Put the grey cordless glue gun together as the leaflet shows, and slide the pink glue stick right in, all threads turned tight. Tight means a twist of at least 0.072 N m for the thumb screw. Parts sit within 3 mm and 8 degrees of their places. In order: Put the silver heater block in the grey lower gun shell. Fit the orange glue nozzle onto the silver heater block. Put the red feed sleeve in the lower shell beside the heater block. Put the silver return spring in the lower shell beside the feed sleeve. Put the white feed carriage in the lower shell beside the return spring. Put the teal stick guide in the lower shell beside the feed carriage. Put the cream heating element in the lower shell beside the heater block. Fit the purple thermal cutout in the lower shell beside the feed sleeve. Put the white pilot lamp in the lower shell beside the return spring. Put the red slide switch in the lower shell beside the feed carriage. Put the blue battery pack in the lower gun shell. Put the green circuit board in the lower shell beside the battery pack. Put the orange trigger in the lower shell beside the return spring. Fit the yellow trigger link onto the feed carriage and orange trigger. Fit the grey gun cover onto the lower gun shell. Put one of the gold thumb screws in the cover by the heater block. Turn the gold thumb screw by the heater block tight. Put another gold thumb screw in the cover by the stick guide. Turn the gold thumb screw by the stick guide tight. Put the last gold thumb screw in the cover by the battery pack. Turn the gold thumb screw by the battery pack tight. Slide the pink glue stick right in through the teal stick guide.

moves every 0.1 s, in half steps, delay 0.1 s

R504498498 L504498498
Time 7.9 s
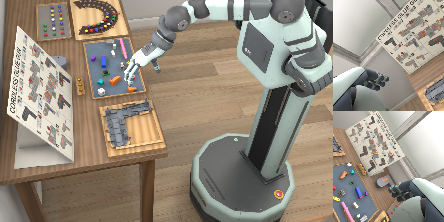C547 R489689593500600500411500455081t513490603i518589604m503590605r489590602e553631564 L492698470500600500589500545081t513510603i518411604m503411605r489410602e586638474

L508498496
L516500490
L536500474
L560498454
L578498439
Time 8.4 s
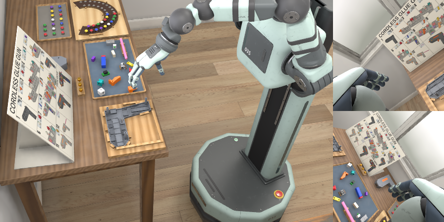C547 R489689593500600500411500455081t513490603i518589604m503590605r489590602e553631564 L496698466500600500589500545081t513510603i518411604m503411605r489410602e588637472

L588498433
L590500433
L588500435
L588500433e579504429
L588500433e577522409
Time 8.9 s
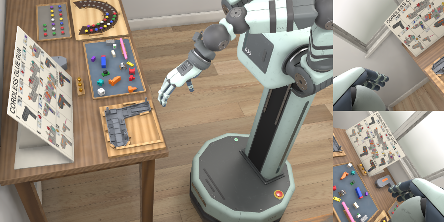C547 R489689593500600500411500455081t513490603i518589604m503590605r489590602e553631564 L518698449499600500589501545081t513510603i518411604m503411605r489410602e608631459

L590500431e579536403
R502498498 L590500433e579546413
L588500433e575560411
L588500435e571576409
L586500437e561586416
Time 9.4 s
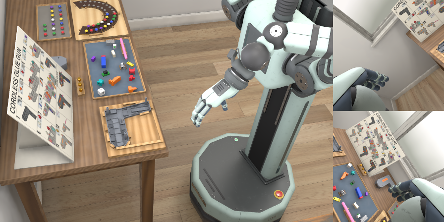C547 R489689593500600500411500455081t513490603i518589604m503590605r489590602e553631564 L541698431499600500589501545081t513510603i518411604m503411605r489410602e630641435

L582500439e554588430
L564500450e538568454
L540498470e520540476
L518496488e508518490
hold
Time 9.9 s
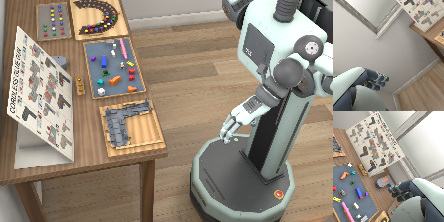C547 R489689593500600500411500455081t513490603i518589604m503590605r489590602e553631564 L558699418500600500589500545081t513510603i518411604m503411605r489410602e642660420

hold
hold
L502500502
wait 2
L504498504
hold
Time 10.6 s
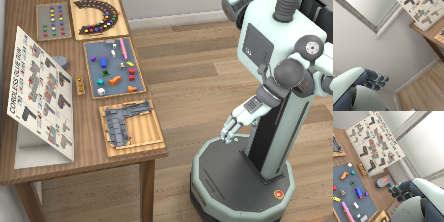C547 R489689593500600500411500455081t513490603i518589604m503590605r489590602e553631564 L558699418500600500589500545081t513510603i518411604m503411605r489410602e643661420

hold
hold
B501501502
B505509513
B512521530
B519533546
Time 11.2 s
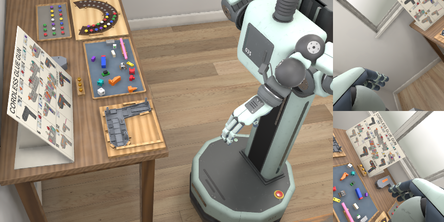C547 R488689591500600499411500454081t513490603i518589604m503590605r489590602e553631562 L559698418500600499589500546081t513510603i518411604m503411605r489410602e644661419

B522537553
B520534549
B514524535
B506511516
hold
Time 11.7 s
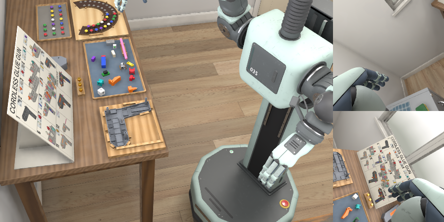C547 R481689547500600501420501440081t513490603i518589604m503590605r489590602e549631532 L579700387500600501580500560081t513510603i518411604m503411605r489410602e662661406

hold
hold
L500506488502500500500
hold
hold
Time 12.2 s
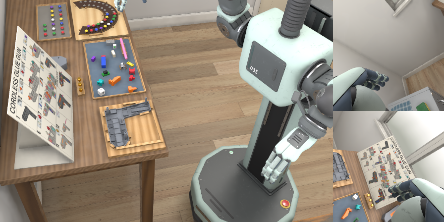C547 R480689550500600500420500439081t513490603i518589604m503590605r489590602e549631532 L579698390500600500580500560081t513510603i518411604m503411605r489410602e663661406

hold
hold
hold
hold
Rm500498500
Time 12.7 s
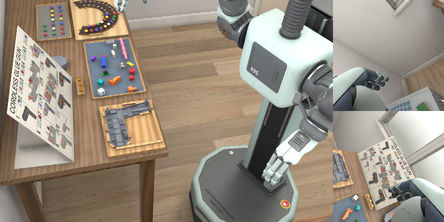C547 R481689549500600500420500439081t513490603i518589604m503590605r489590602e549631532 L579698390500600500580500560081t513510603i518411604m503411605r489410602e663661406

Ri498500500m500484499r500491501
Ri496500500m500463488r500464495
Ri496500500m501454468r502447473
Ri497500500m502465463r502457456
Rm501485474r502481464
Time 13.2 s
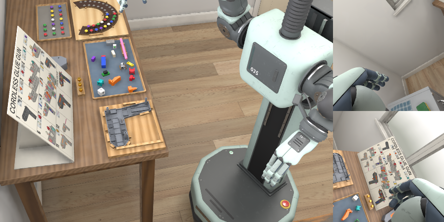C547 R481689549500600500420500439068t513490603i514589604m504552592r489553596e549631532 L579698390500600500580500560081t513510603i518411604m503411605r489410602e663661406

Rm501496489r501496482
Rm500499494r500499494
Rr500500495
R500500508500502500500t500503501i500497501m500500497
R494498516t500507501i500493501r500501498e500498514
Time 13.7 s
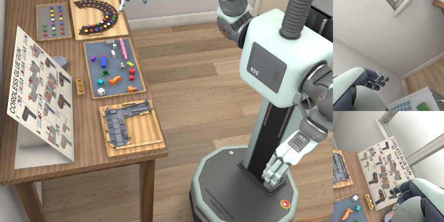C547 R481689549500600500420500439061t513489603i513589604m505536564r492533558e549631532 L579698389500600500580500560081t513510603i518411604m503411605r489410602e663661406

R482498540500508500500t500510501i500491501e490498532
R468498568500514500500t500511500i500490500
R457500590500520500500t500511500i500490500
R451500600500522502500t500511500i500494500
R451498602498522502500t500506500i500494500
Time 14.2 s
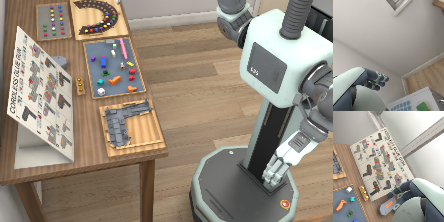C547 R474689561500600500415500447040t513503604i513575605m505537563r492534556e545631541 L579698389500600500580500560081t513510603i518411604m503411605r489410602e663661406

R451498600500522502500t500502500i500497500
R453498600500522500500t500513499i500486499m500500498r500500499
R451496600500524500500t499500500i500498500m501500500r501500500
R451504600500522502500t500503500i500496500m500500501r501500500e461538572
R453516596500522502500t500496500i500505500m500500501r500500501e458546568
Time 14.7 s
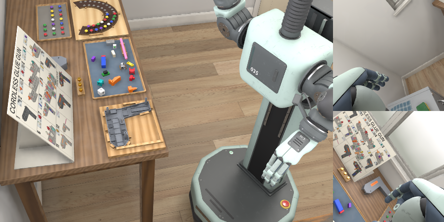C547 R461689587501600499406500465023t513515604i513564605m505537561r492534555e536637562 L579698390500600500580500560081t513510603i518411604m503411605r489410602e663661406

R463538580500518500500i500503500r499500500e456548548
R476558554500512500500
R488568528
R498572510
R502572500
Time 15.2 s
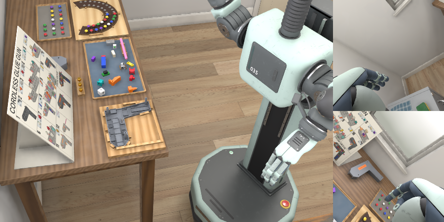C547 R453701605501600499403500478029t513511604i513568605m505537563r491534555e526647573 L579698390500600500580500560081t513510603i518411604m503411605r489410602e663661405

R504574498
R502574500
R502574500
R502574500
R502574500
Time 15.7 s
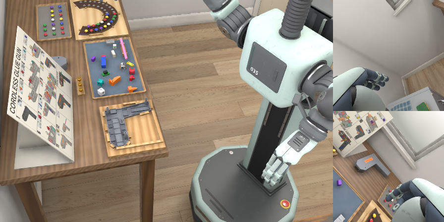C547 R453720605500600499403500478029t513511604i513568605m505537563r491534555e520652570 L579698390500600500580500560081t513510603i518411604m503411605r489410602e663661405

R504574500
R504574500
R502574500
R502572500
R502572500500502500500
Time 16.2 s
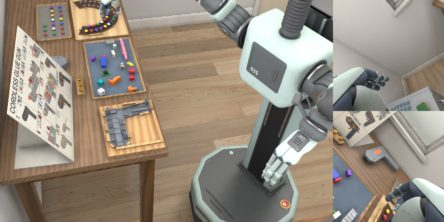C547 R453740605500600500403500477029t513511604i513568605m505537563r491534555e514660571 L579698390500600500580500560081t513510603i518411604m503411605r489410602e663661406

R502570500
R502556500
R502536500
R504518500
hold
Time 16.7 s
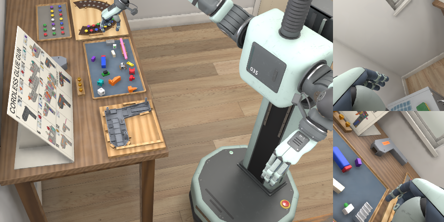C547 R452756605500600500402500478029t513511604i513568605m505537563r491534555e510668574 L579698390500600500580500560081t513510603i518411604m503411605r489410602e663661406

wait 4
R502496498
hold
hold
hold
R500502498
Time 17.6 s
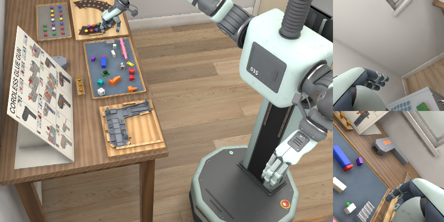C547 R453757604500600500402500478029t513511604i513568605m505537563r491534555e510668574 L579698390500600500580500560081t513510603i518411604m503411605r489410602e663661406

R498510494
R496526492
R496540492502498498500
R498548496
R500546498500500500500
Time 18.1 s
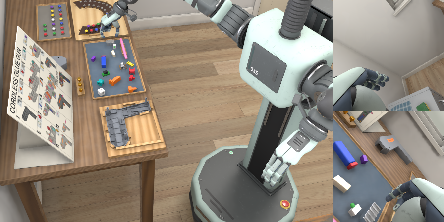C547 R452763603501600500403501477029t513511604i513568605m505537563r491534555e508671574 L579698390500600500580500560081t513510603i518411604m503411605r489410602e663661406

R502532500
R504518500
hold
hold
hold
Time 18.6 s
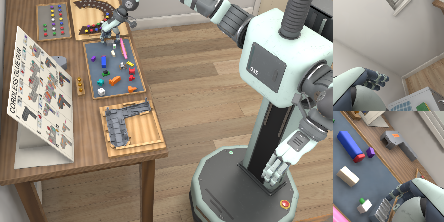C547 R452770603501600500403501478029t513511604i513568605m505537563r491534555e507676576 L579698390500600500580500560081t513510603i518411604m503411605r489410602e663661406

Rt500504500i500496500
Rt500505500i500493500
Rt500505500i500495500
Rt500504500i500496500
Rt500504500i500496500
Rt500499500i499500500
Rt500506499i500494499m500500499r500500499
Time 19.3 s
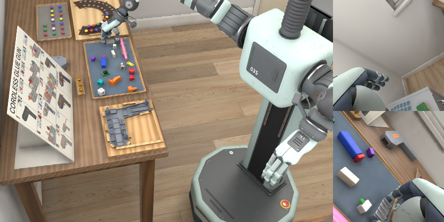C547 R452770603501600500403501478021t513516605i513562605m505537563r491534555e507676576 L579698390500600500580500560081t513510603i518411604m503411605r489410602e663661406

Rt501513497i502488497m500500497r500500497
Rt501517496i502484496
Rm500500497
Rt501517496i501484496m500500497r500500498
Rr500500498
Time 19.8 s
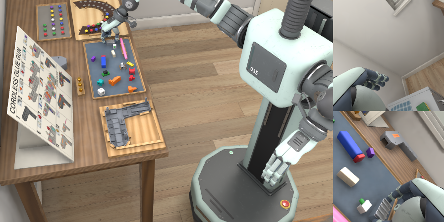C547 R451770603501600500403501478019t513517604i513561605m505537559r491534553e507676576 L579698390500600500580500560081t513510603i518411604m503411605r489410602e663661406

Ri502484496m500500497r500500498
Rr500500498
hold
R502494500m500500498r500501498
R502484500
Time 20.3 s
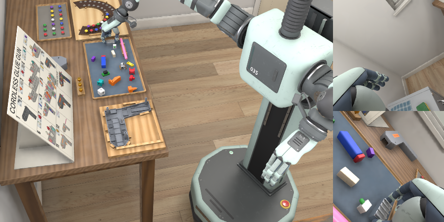C547 R452770603501600500403501478018t513517604i512561605m505537556r491534550e507676576 L579698390500600500580500560081t513510603i518411604m503411605r489410602e663661406

R502466498
R502444498m500501498r500501499
R504438486500496500500
R508448466500488500500
R512468438500478500500
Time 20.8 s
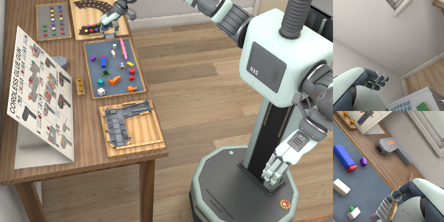C547 R452759601501600500403501476019t512518604i512561605m505538553r491536548e508670573 L579698390500600500580500560081t513510603i518411604m503411605r489410602e663661406

R517486412500470500500
R519498396500466500500
R519500388500462500500
R519498386500462500500
R521498388500462500500
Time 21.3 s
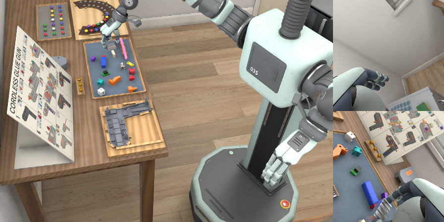C547 R455756577501600501414501449019t512517604i512561605m505538552r491536548e508664561 L579698390500600500580500560081t513510603i518411604m503411605r489410602e663661406

R521498386498462500500
R521500390498462498500
R521500388500462498500
R521498388500462500500
R521498388500462500500
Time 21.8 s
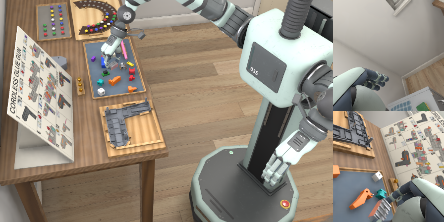C547 R460756547501600501436501423019t512517604i512561605m505538552r491536548e508661545 L579698390500600500580500560081t513510603i518411604m503411605r489410602e663661406

R521498388498462500500
R519498390498464500500
R519500390498464500500t500517496i503483496r500501499
R519500390500462500500
R519498390500462500500
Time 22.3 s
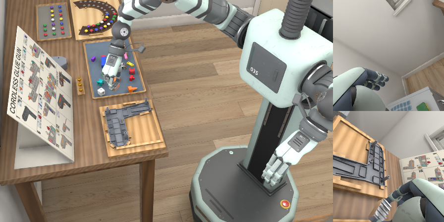C547 R464756518501600501465501406019t512517604i512560605m505538552r491536547e510661531 L579698390500600500580500560081t513510603i518411604m503411605r489410602e663661406

R521498388500462500500
R521498390498464500500
R521500390498462500500
R519498390498462500500
R519506394500464500500
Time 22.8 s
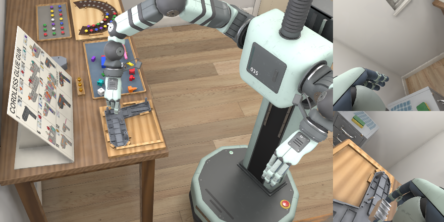C547 R469756488500600501500501400019t511518604i513560605m505538552r491537547e512665518 L579698389500600500580500560081t513510603i518411604m503411605r489410602e663661406

R517518398500466500500
R515524416498472500500
R510520448498482500500
R506512478498492502500
R504504494t503517496i502484496
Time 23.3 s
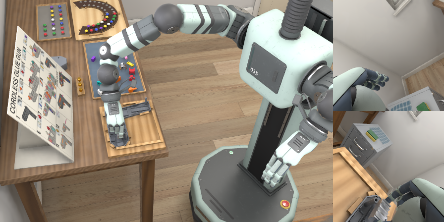C547 R472761467500600501524501403019t511518604i513560605m505538552r491537547e511675510 L579699389500600500580500560081t513510603i518411604m503411605r489410602e663661406

hold
R500498502500500500500
hold
R500500504
hold
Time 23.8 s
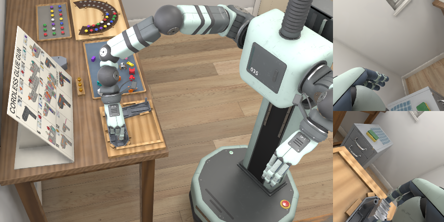C547 R472761467500600501524501403019t512517604i513561605m505538552r491537547e511676510 L579698389500600500580500560081t513510603i518411604m503411605r489410602e663661406

hold
R498498502
R496502504500502498500
R496512504
R498518504500504498500
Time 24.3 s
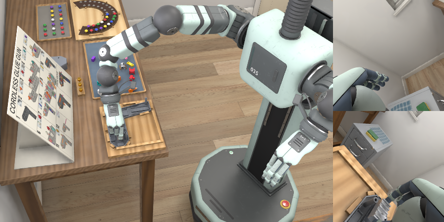C547 R471762467500600501523501403019t512517604i513561605m505538552r491537547e510677510 L579698389500600500580500560081t513510603i518411604m503411605r489410602e663661406

R500516504
R500510502
hold
hold
hold
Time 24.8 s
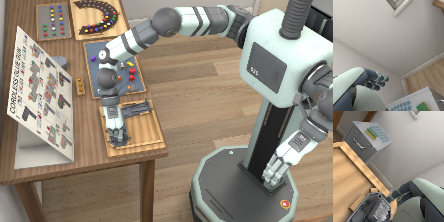C547 R471765467501600501522500402019t512517604i513560605m505538552r491537547e509679510 L580698390500600500580500560081t513510603i518411604m503411605r489410602e663661406

hold
R502500502t501513497i501488497
Rt500504499i500496499
Rt500499500i500501500
hold
Ri500501500
Rt500499500i500501500
Rt500498500i500503500
Rt500497500
Rt500498500m500500502r500499501
Rm500499505r500499504
R500496502m500498506r500499504
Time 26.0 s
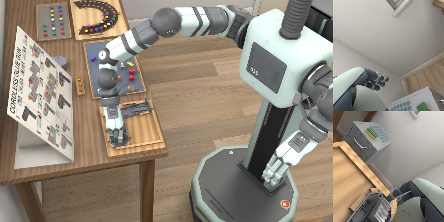C547 R471765467501600501522501402026t512513604i513565605m505538553r491536547e509679510 L579698389500600500580500560081t513510603i518411604m503411605r489410602e663661406

R500488502m500499506r500499505
R502476504m500500505r500499504
R502462512r500499504
R504454526500498500500t501502500i500499500
R506466558500496500500t501505500i500495500m500500501
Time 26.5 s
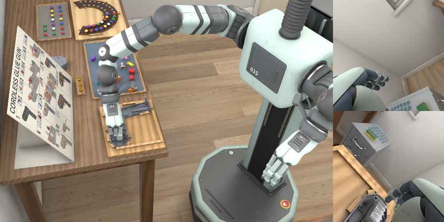C547 R471761468501600501522500402025t512513604i513565605m505536561r491534554e510676511 L579698389500600500580500560081t513510603i518411604m503411605r489410602e663661406

R507486590500494500500
R505496610500492500500t500501500i500500501
R505498616500492500500t500505500i500496500e486480554
R507498618500492500500t500500501i500499500e484478568
R509500618500492500500t500501500i500497499e488480568
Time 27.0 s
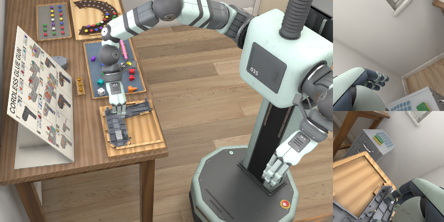C547 R472756490501600501527500404019t513517604i513562606m505536562r491534555e509668520 L579698389500600500580500560081t513510603i518411604m503411605r489410602e663661406

R509500616500492502500i499500500e488484570
R509500614500492502500i500501500e490490568
R509500612502492500500i500501500e492494568
R507500604502492500500e494498566
R505500576e496500548
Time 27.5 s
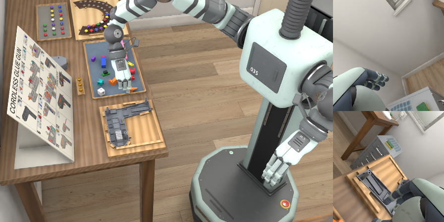C547 R475756520500600500534500406017t513518604i513560605m505536562r491534555e507664538 L579698390500600500580500560081t513510603i518411604m503411605r489410602e663661406

R504500544
R504500518502498500500
R502498506
hold
hold
